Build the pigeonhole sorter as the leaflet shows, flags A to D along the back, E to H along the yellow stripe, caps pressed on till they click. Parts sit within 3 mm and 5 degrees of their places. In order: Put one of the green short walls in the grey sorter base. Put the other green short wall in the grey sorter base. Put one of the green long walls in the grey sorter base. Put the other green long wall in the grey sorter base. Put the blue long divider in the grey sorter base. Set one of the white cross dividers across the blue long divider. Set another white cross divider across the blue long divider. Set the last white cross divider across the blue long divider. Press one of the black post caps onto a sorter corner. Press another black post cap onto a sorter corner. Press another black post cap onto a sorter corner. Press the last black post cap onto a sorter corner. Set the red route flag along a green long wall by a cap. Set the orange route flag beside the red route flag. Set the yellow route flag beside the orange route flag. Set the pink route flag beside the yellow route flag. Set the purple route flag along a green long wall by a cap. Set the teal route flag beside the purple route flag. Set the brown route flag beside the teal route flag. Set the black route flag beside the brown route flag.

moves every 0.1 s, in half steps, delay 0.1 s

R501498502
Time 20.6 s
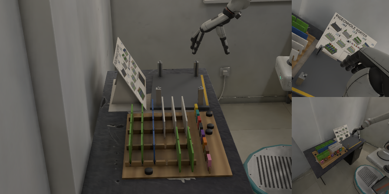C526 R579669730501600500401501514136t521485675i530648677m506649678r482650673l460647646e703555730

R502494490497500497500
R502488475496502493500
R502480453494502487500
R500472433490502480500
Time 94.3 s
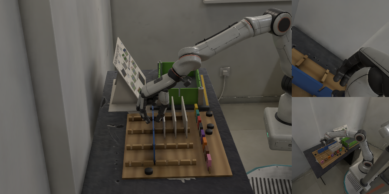C526 R505700614493600500400493498019t521546677i534587678m509587678r486557594l470555585e635614660

R504542499
R503544500t500503500i500497500m500497500
R501538502t500505500i500494500m500495500
R503526503m500495500
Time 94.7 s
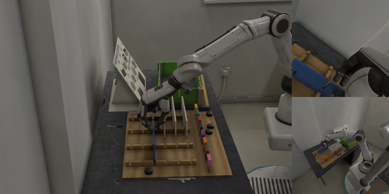C526 R506710614494600500400494498014t521549677i534584678m509584678r486557594l470555585e633615659

R503510503t500504500i500494500m500494500
R501500502t500504500i500494500m500494500
Rt500504500i500494500m500494500
R503496500t500501500i499498500m500499500
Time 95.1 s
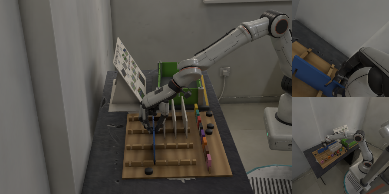C526 R506712614494600500400494498004t521553677i534578679m509578678r486557594l470555585e632615659

R501486502t501510496i498495497m499496497r500500498l500501498
R501474502t502521492i497491496m499492495r500500496l501500496
R501458502t503527489i497488494m499488493r500500496l501501496
R504450502m499488494r500500496l501501496
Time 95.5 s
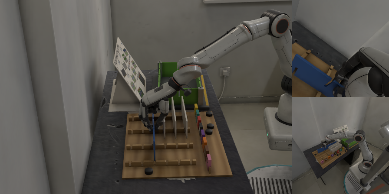C526 R506707614493600500400493498000t521555676i533576678m509577678r486557590l470556581e634614659

R503440500i498487495r500500496l501501496
R501428502r500500496
R501424502r500501496l500501497
R503434503r499501496l500500497
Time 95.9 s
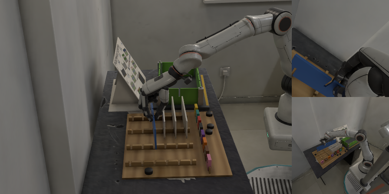C526 R506695614493600500400493498000t521555676i534576678m509577678r487557586l471557577e636613660

R501452502i496488495r499501496l500501497
R501466502
R501482502m499487493r500502498l500501498
hold
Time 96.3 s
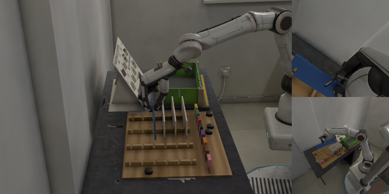C526 R506686614494600500400494498000t521555676i533576678m509577678r486558582l470558574e637612661

Rr500502498l500501499
R504496502
R504494505r499502498
R502486517
R502478536
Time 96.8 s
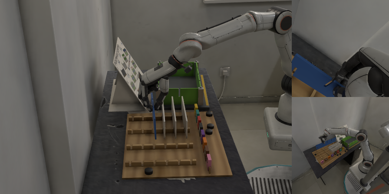C526 R506686614494600500400494498000t521555676i533576678m509577678r486560580l469559572e637612661

R503476564
R503482588503502500500
R503490604
R503494606503502500500
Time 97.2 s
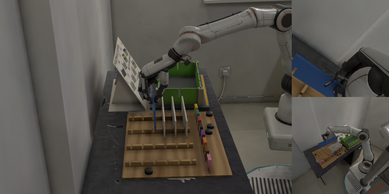C526 R506682627493600501400493499000t521555676i533576678m509577678r485561579l469559572e641610665

R504494611503502500500
R504494611503502500500
R504494611503502500500
R506494609504502502500
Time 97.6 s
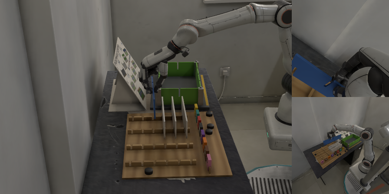C526 R506681650493600501400493500000t521555676i533576678m509577678r485561579l469559572e645608671

R509494610504502502500
R514494610504504499500
R519494609
R526494608503502500500
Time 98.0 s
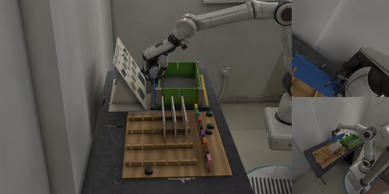C526 R507681674493600503400493501000t521555676i533576678m509577678r485561579l469559572e647607676

R533496604504502502500
R539494604506504500500
R543494601
R549494598
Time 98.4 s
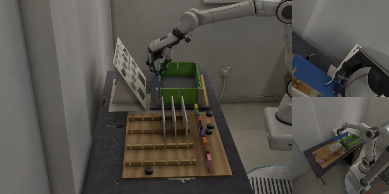C526 R513680697492600505400492503000t521555676i533576678m509577678r485561579l469559572e652606680

R558494596503502500500t503525491i498489496
R561496590504504499500
R565496589
R565498586504502499500
